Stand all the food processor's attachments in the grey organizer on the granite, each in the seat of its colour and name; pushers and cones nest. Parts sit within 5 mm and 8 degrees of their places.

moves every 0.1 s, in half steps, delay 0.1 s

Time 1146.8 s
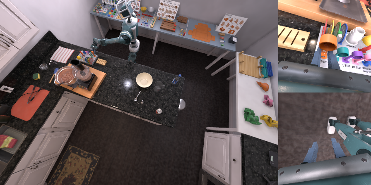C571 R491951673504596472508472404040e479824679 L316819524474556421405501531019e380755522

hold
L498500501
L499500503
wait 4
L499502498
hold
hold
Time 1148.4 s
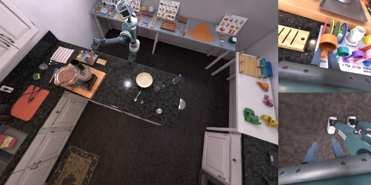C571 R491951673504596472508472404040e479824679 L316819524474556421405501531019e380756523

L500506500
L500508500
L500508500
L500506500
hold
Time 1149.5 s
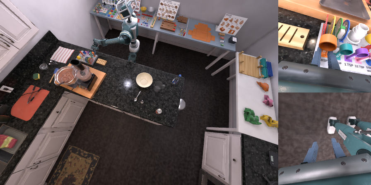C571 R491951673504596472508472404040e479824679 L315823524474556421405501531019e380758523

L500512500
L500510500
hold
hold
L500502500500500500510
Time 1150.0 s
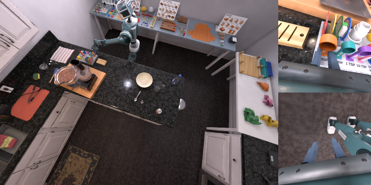C571 R491951673504596472508472404040e479824679 L316825524474556421405500531019e380760524

L500502500500500500507
hold
hold
L503494507
L506486519
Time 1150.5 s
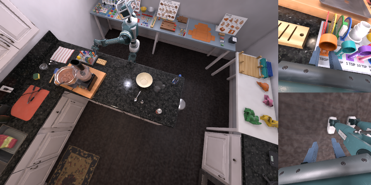C571 R491951673504596472508472404040e479825679 L316825524474556421405500531026e380760525

L510476533
L514470542
L512474534
L507488517
hold
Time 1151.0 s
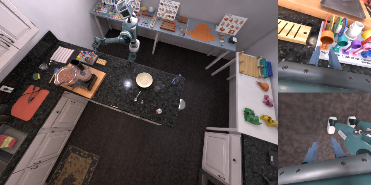C571 R491951673504596472508472404040e479824679 L318819532474556421405500532026e379757527

hold
L500500500
L501488502500500500534
L501466502e500474496
L510444502e501458487
L522430506
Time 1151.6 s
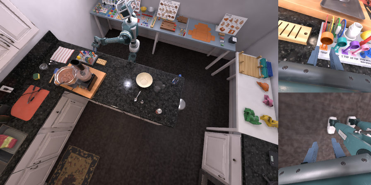C571 R491951673504596472508472404040e479825679 L319815533474556421405500532040e379752526

L542430512
L562436519
L576450524e509448485
L578464525e509440501
L572478521499498498500e508452508
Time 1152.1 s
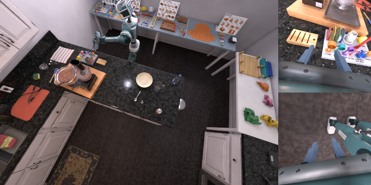C571 R492951673504596472508472404040e479825679 L331800537473556422405500532060e381742520

L562490519e506466508
L545498513e503482507
hold
L505500502
hold
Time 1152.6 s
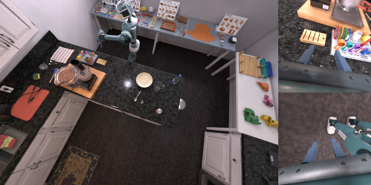C571 R491951673504596472508472404040e479824680 L344797541474556421405500532060e382734521

hold
hold
hold
hold
hold
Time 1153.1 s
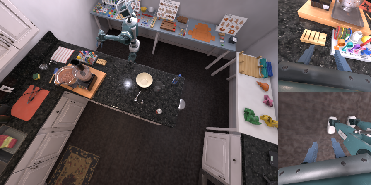C571 R491951673504596472508472404040e479824680 L344797541474556421405500531060e382734522

hold
hold
hold
hold
hold
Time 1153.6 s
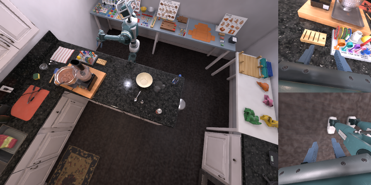C571 R491951673504596472508472404040e479824680 L344797541474556421405500531060e382734522

done
